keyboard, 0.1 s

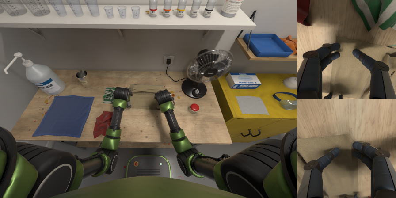R 86 754 411, 0 100 0, -8 0 -100, 28, tips 0 -24 146, 12 22 146, -12 22 146. L -150 751 432, 0 100 0, -3 0 100, 27, tips 0 23 145, 12 -22 146, -12 -22 146. Base. Head 0 58. Camera 1677, 0 85 53, 100 0 0

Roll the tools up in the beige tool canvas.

L> f1
